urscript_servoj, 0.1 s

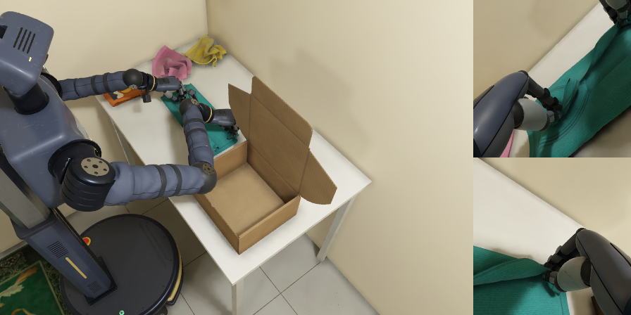R joints 55 9 -80 79 4 -88 90, 613 -17 807, 21 -12 -97, 91 -32 24, 0, tips 14 37 125, 19 52 126, 3 49 127, -13 48 122, -28 49 109. L joints 5 40 -22 114 21 -48 23, 530 222 816, 30 -8 -95, -92 25 -31, 0, tips 15 -41 125, 23 -52 126, 8 -51 126, -13 -48 122, -28 -50 109. Torso joints 686. Base. Camera 79 -804 1933, 34 48 -81, 81 -58 0
servoj([0.9609, 0.1521, -1.4024, 1.3826, 0.0766, -1.5418, 1.5677]) # right
rq_move(255) # right
set_thumb([0.014, 0.037, 0.125]) # right
set_index([0.019, 0.052, 0.126]) # right
set_middle([0.003, 0.049, 0.127]) # right
set_ring([-0.013, 0.048, 0.122]) # right
set_little([-0.028, 0.049, 0.109]) # right
servoj([0.0920, 0.6993, -0.3840, 1.9926, 0.3623, -0.8298, 0.4020]) # left
rq_move(255) # left
set_thumb([0.015, -0.041, 0.125]) # left
set_index([0.023, -0.052, 0.126]) # left
set_middle([0.008, -0.051, 0.126]) # left
set_ring([-0.013, -0.048, 0.122]) # left
set_little([-0.028, -0.050, 0.109]) # left
set_torso([0.686])
set_base([0.000, 0.000, 0.0000])

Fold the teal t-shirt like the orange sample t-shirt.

servoj([0.9560, 0.1580, -1.4030, 1.4042, 0.0731, -1.5564, 1.5707]) # right
rq_move(207) # right
set_thumb([0.015, 0.026, 0.124]) # right
set_index([0.021, 0.068, 0.126]) # right
set_middle([0.004, 0.067, 0.126]) # right
set_ring([-0.013, 0.069, 0.123]) # right
set_little([-0.029, 0.070, 0.110]) # right
servoj([0.0861, 0.7027, -0.3799, 2.0036, 0.3608, -0.8349, 0.4060]) # left
rq_move(224) # left
set_thumb([0.015, -0.029, 0.124]) # left
set_index([0.022, -0.067, 0.126]) # left
set_middle([0.004, -0.068, 0.125]) # left
set_ring([-0.013, -0.066, 0.122]) # left
set_little([-0.028, -0.068, 0.110]) # left
set_base([0.000, 0.000, 0.0002])
